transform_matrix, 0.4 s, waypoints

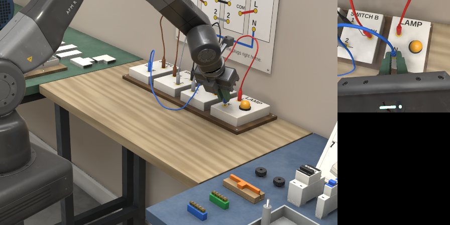R 695 -167 875, 59 5 -81, 9 -100 0, 10. Base. Camera -528 -939 1473, 71 57 -41, 63 -77 3
matrix: 0.803 0.092 0.588 0.695 0.075 -0.996 0.053 -0.167 0.591 0.002 -0.807 0.875; gripper: 0.010
base: 0.000 0.000 0.000

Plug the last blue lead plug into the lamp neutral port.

matrix: 0.805 0.091 0.586 0.694 0.075 -0.996 0.052 -0.166 0.588 0.002 -0.809 0.852; gripper: 0.000
